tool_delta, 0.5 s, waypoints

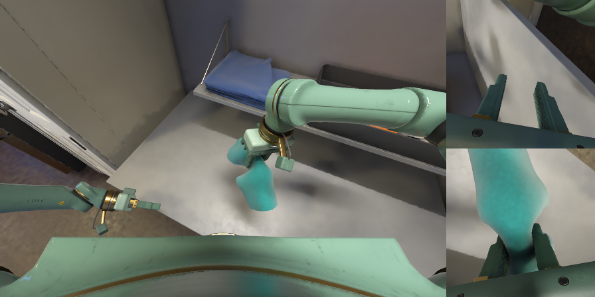R 88 399 222, -17 98 -4, -95 -17 -28, 28. L -241 592 148, 86 51 -1, -50 84 22, 36. Base. Head 0 56. Camera 676, 0 83 56, 100 0 0

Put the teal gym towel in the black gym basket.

R517456433500489563498 L500500500 B500500500 E501500
